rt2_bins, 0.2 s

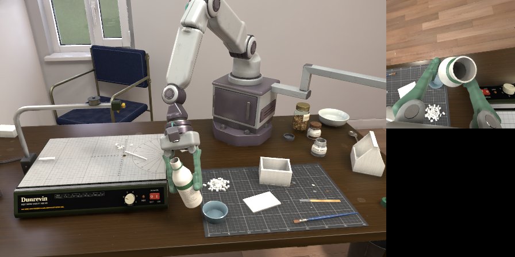R 530 129 884, 39 45 -81, 36 -88 -31, 43. Camera 965 473 1330, -71 -52 -47, -59 81 0

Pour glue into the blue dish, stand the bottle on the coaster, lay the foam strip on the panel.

0 111 142 128 140 148 113 164
